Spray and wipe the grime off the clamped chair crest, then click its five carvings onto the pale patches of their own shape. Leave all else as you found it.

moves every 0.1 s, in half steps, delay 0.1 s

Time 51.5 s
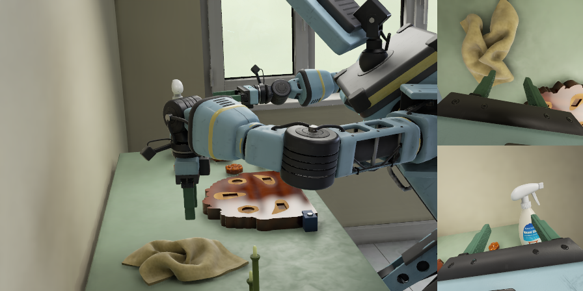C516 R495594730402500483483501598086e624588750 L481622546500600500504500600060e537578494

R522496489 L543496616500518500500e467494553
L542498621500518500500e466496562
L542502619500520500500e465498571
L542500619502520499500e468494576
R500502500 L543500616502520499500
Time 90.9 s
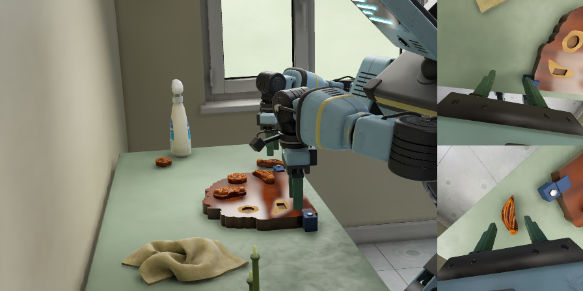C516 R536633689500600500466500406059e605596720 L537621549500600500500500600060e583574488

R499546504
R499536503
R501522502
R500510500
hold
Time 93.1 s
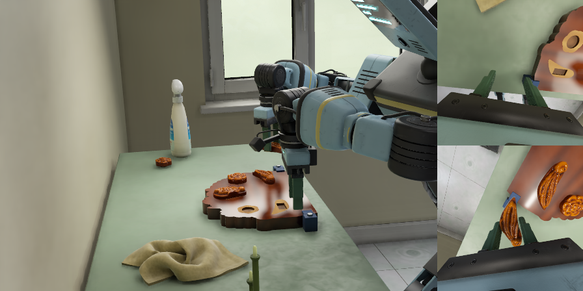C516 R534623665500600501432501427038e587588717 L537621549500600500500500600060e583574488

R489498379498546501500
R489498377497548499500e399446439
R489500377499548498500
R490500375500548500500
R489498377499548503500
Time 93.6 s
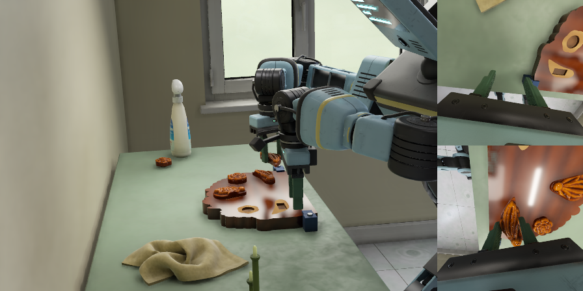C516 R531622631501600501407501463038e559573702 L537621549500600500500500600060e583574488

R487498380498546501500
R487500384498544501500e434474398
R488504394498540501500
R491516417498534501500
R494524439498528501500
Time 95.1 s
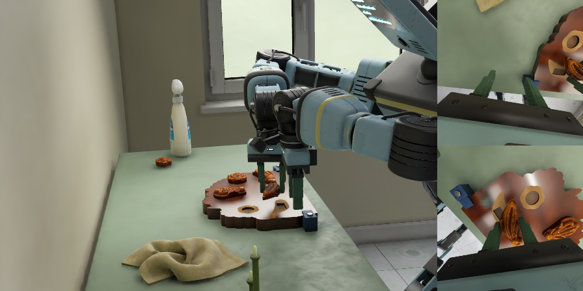C516 R527629590500600500402500517038e536563667 L537621549500600500500500600060e583574488

R523518482
R523524482
R516524486
R508520493e494516496
R504516499
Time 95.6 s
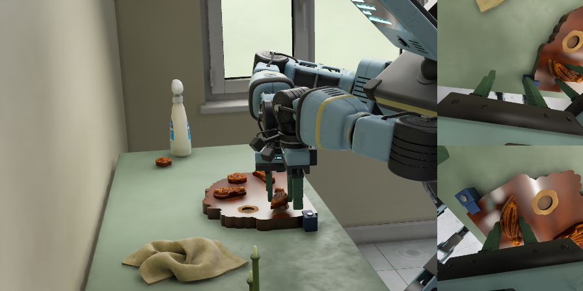C516 R532634587500600500401500517038e534564663 L537621549500600500500500600060e583574488

R500512500
R500512500
R501516502
R499514503
R499512503
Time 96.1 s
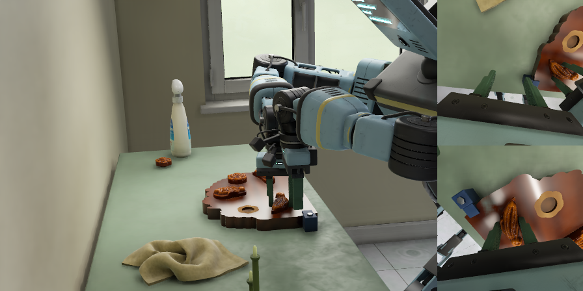C516 R532637586500600500401500517038e534566662 L537621549500600500500500600060e583574488

hold
hold
R499506503
R498502501
R500498500
hold
R498496501
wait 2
R498498501499500498515
R498500501499500498514
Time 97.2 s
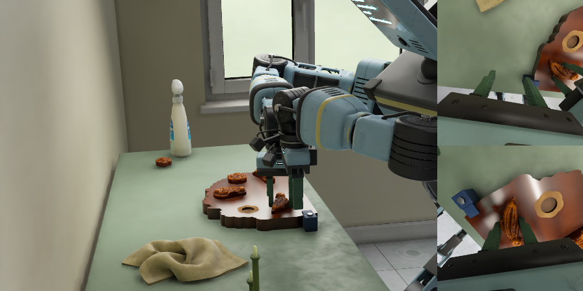C516 R532637586499600500402499517038e534566662 L537621549500600500500500600060e583574488

hold
R502502499502500499500
hold
R500500500
hold
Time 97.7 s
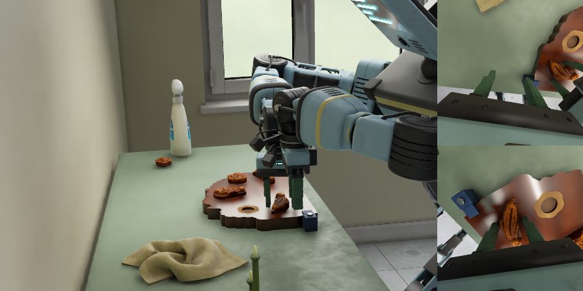C516 R532637586500600500402500517052e534566662 L537621549500600500500500600060e583574488

hold
hold
R500480500 L500482500
R500458500 L500460500
R500444500 L500434500
R500440500e508476504 L500416500
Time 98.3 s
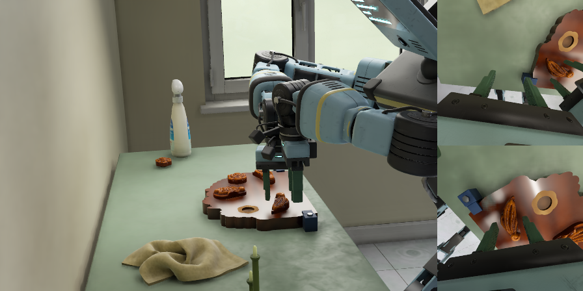C516 R532631586500600500402500517052e534564663 L537615549500600500500500600060e583572488

R500450500e506484504 L500402500e505442515
R500464500 L500396500e513418519
R500482500 L500398500e514420523
L500404500
L500418500
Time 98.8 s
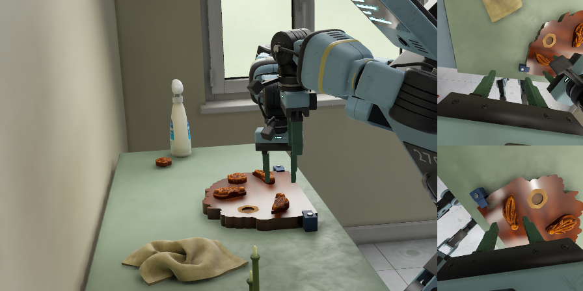C516 R532621586500600500402500517052e536559663 L537588549500600501500499600060e585555492

L499436498
L500454500
L500468500
L498484501
hold
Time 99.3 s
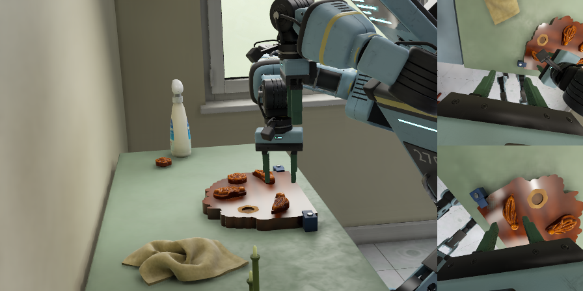C516 R532621586500600500402500517052e536559663 L537573549500600501500499600060e587547497

hold
hold
B503498505
B513495519
L497500499 B525490537
B535486551
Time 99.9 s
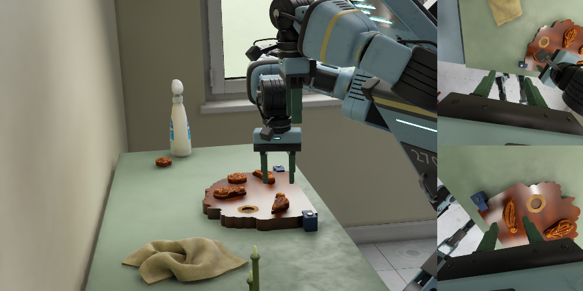C516 R529621582499600500401499514052e532559661 L536573545499600500496500600060e587547496

B539485556
B537486554
B528489543
B516493526
hold
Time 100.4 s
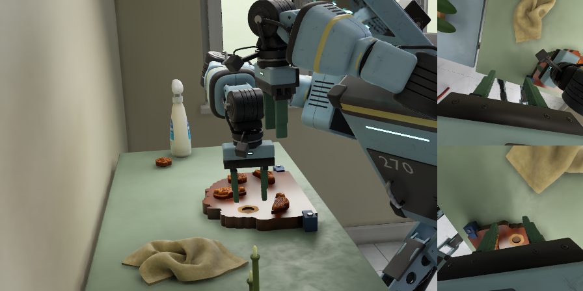C516 R512622557500600500400500495052e500559635 L525574522500600501478499598060e585547483

hold
hold
hold
hold
hold
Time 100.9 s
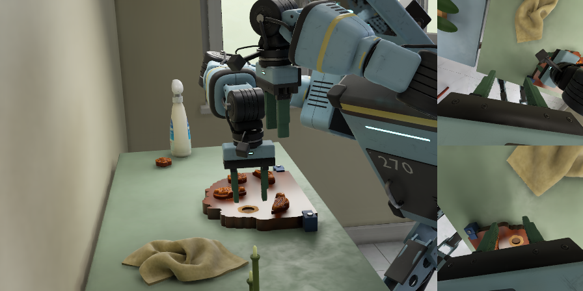C516 R512621557500600500400500495052e498559633 L526573522500600501478499597060e586547483

hold
R492498520500512500500
R482498542500524500523
R471500571500540500500
R463502590500552500500e517520596
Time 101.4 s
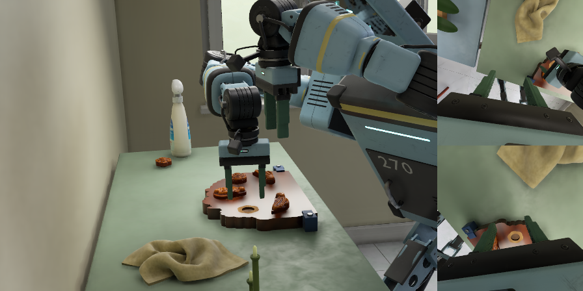C516 R510621563500600500400500507068e499559637 L526573521500600501477499597060e586547483

R457502605500558500500e526528611
R454502608500562500500e535534613
R451500613502564499500
R453500613502564499500
R452502611503564501500
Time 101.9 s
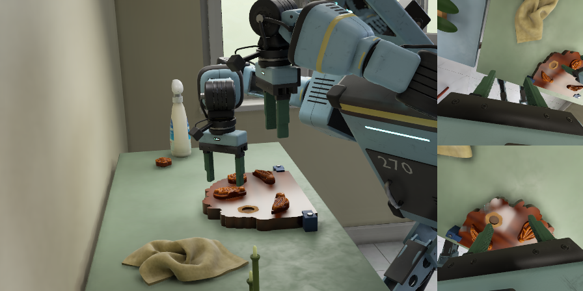C516 R497621592500600500420501560075e507567667 L526573522500600501477499597060e586547483

R452502611503564501500
R451502611500564500500
R449500612500564500500
R449502612503564501500
R451502611503564501500
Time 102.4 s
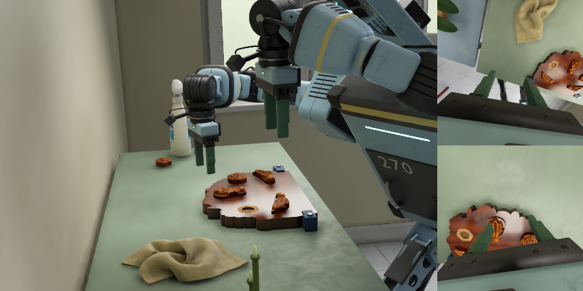C516 R484622623500600499470501595075e523579688 L526573522500600501477499597060e586547483

R449500614502564499500
R449500612502564499500e531520523
R449500612503564501500e527512518
R449500614503564501500
R449500612503564501500
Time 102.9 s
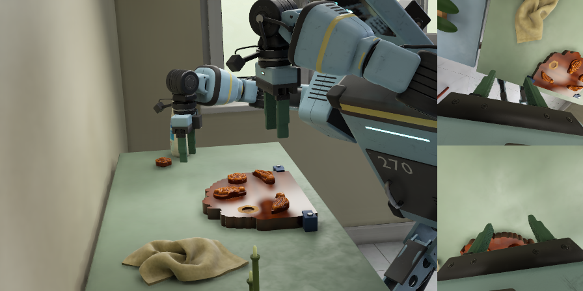C516 R471622655501600499530500595075e533587695 L526573522500600501477499597060e586547483

R447500613503564501500
R447500613503564501500
R447500614503564501500
R449498612501564502500
R448500610501562502500
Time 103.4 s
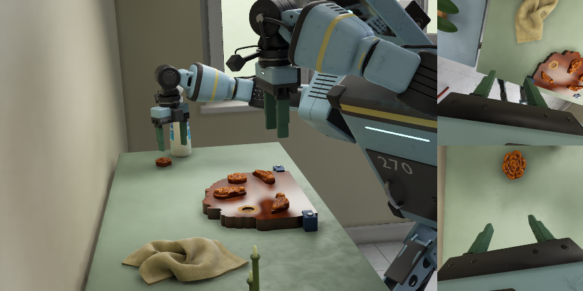C516 R458623686501600499579500561075e533587695 L526573522500600501477499597060e586547483

R453506598503556501500
R461512578504546501500
R473522551503534501500
R484530528503520503500
R491526511503508503500
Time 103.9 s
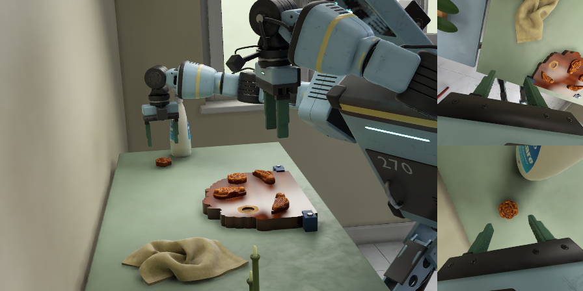C516 R450627707501600499598499521075e524581689 L526573522500600501477499597060e586547483

R496516501
R497506499500500500500
hold
hold
hold
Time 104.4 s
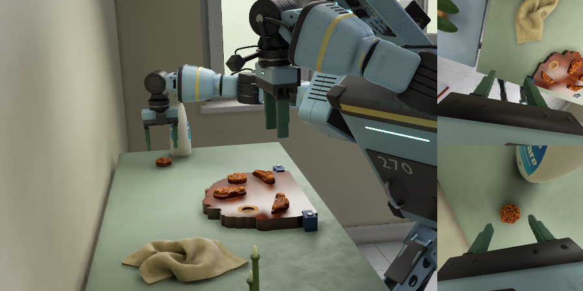C516 R449630708500600500598500520075e524581688 L526573522500600501477499597060e586547483

R499520503500502500500
R499540504
R499548504
R501546502
R500536500
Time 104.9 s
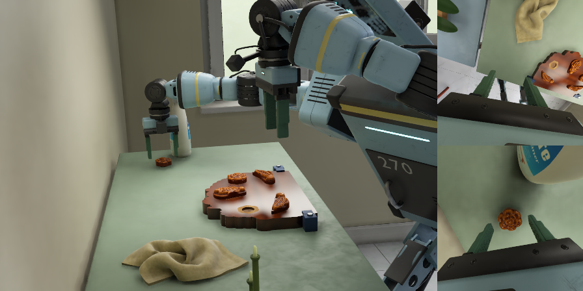C516 R449638708500600500598500519075e523582688 L526573522500600501477499597060e586547483

R500524500
R500512500
hold
hold
R498498501500502500460
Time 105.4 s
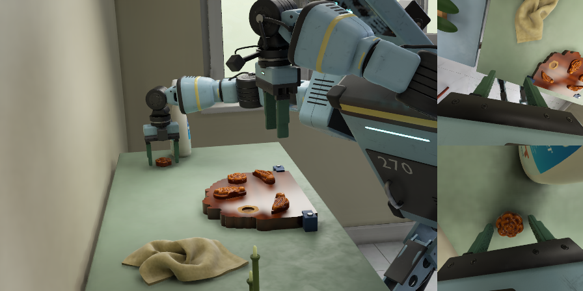C516 R449643708500600500598500519075e523582688 L526573522500600501477499597060e586547483

R498500501500502500460
R500500500500500500460
R500500500500500500460
R500500500500500500490
R500500500500500500490
R500500500500500500490
hold
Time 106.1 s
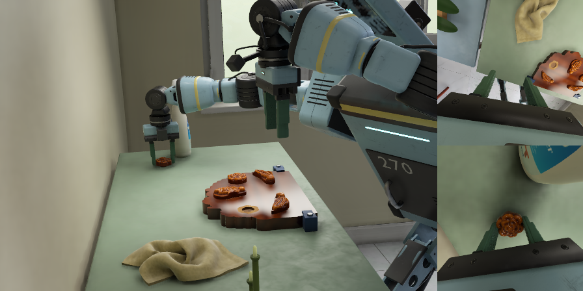C516 R449643708500600500598500518051e523582688 L526573522500600501477499597060e586547483

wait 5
R502500499
hold
hold
R500500500
hold
R500496500
R500478500
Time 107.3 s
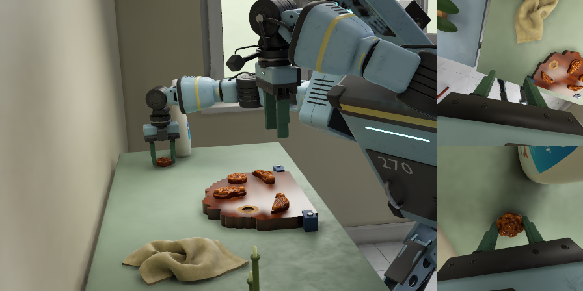C516 R449643708500600500598500518051e523582688 L526573522500600501477499597060e586547483

R503454495500498500500
R511432477500492500500
R522422457500486500500
R535436434500482500500e540518531
R547456415500478500500e542520530
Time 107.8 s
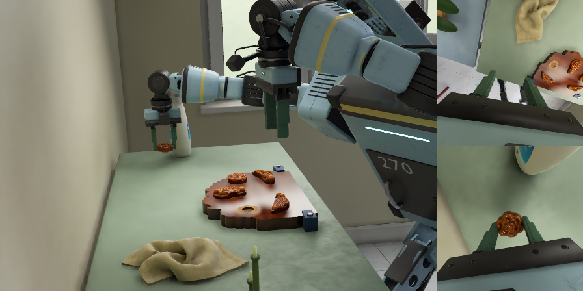C516 R452627702499600500597501525051e527584692 L526573522500600501477499597060e586547483

R554476402499476498500
R559488392499476498500
R561496387499476498500
R563498384499476496500
R561500385497474497500
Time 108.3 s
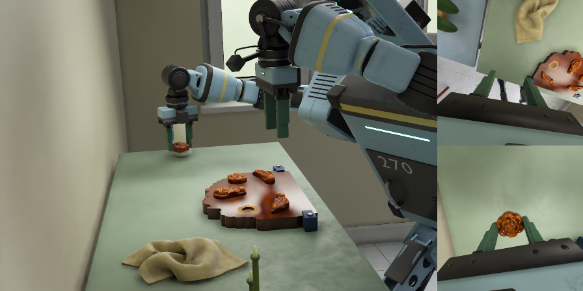C516 R467622674499600501589501546051e537590698 L526573522500600501477499597060e586547483

R561500387497474499500
R563500386499476498500
R563500384499474496500
R563502384499474496500
R561500385497476499500
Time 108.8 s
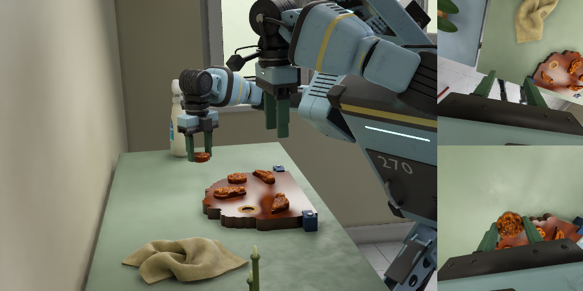C516 R483622643499600501576500566051e535589697 L526573522500600501477499597060e586547483

R561500385497476499500
R563500386499474496500
R563500386499474496500
R561500387499476498500e434444435
R560502389499476498500e434446423
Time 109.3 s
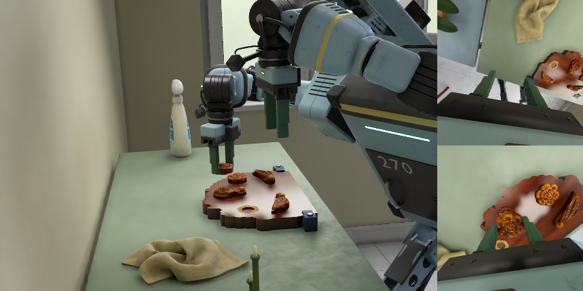C516 R498621612499600501559500581051e522578687 L526573522500600501477499597060e586547483

R558504396499476496500e439454417
R547512415499480496500
R535526436497486499500
R523530461497490499500
R511526484
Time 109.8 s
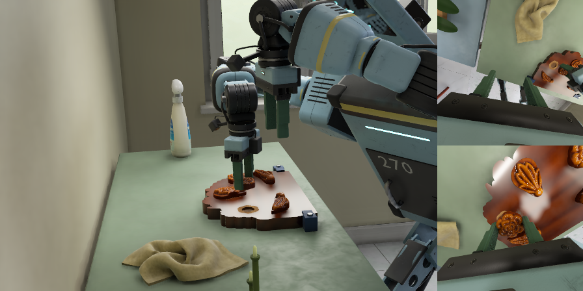C516 R511625589499600500543500590051e508567667 L526573521500600501477499597060e586547483

R503518495
R502512499
R500508500
R500506500
hold
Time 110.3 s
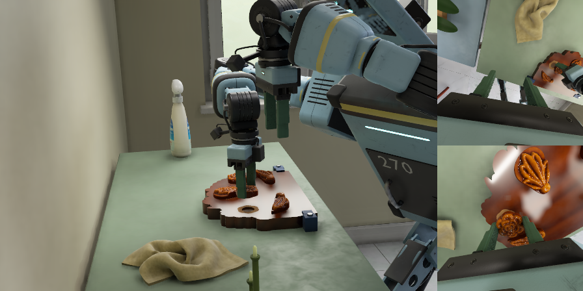C516 R511628588500600500542500591051e506567665 L526573522500600501477499597060e586547483

hold
R501516489
R502530480
R501532485
R500526494
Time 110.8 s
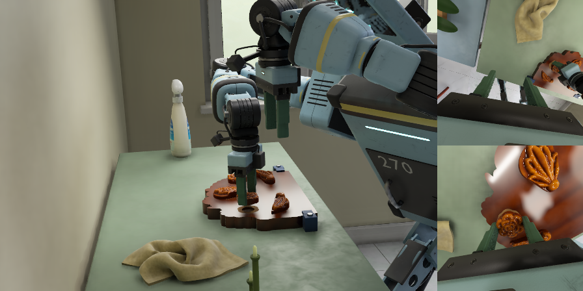C516 R511633585500600500542500591051e505567662 L526573521500600501477499597060e586547483

R499518498
R502514499
R502516499
R500516500
hold
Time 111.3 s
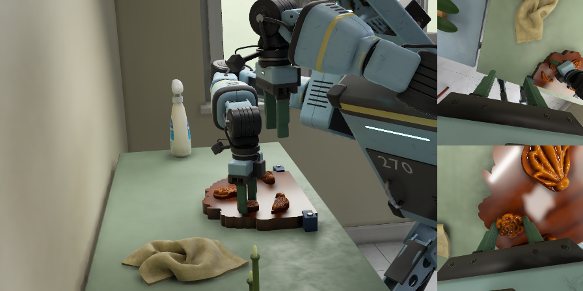C516 R511637585500600500542500591051e504569661 L526573522500600501478499597060e586547483

hold
hold
R502506499
R502502499
R502498499
R502496499
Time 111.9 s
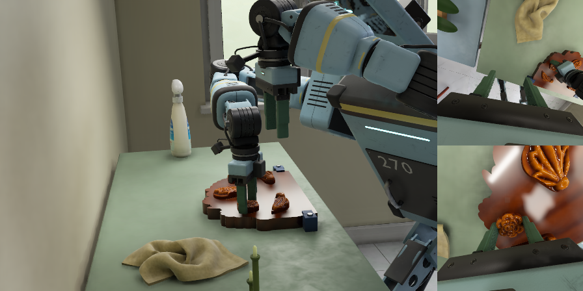C516 R511637585500600501542499591051e504568660 L525573521500600501477499597060e586547483

hold
hold
R502498499498500501514
R502500499
hold
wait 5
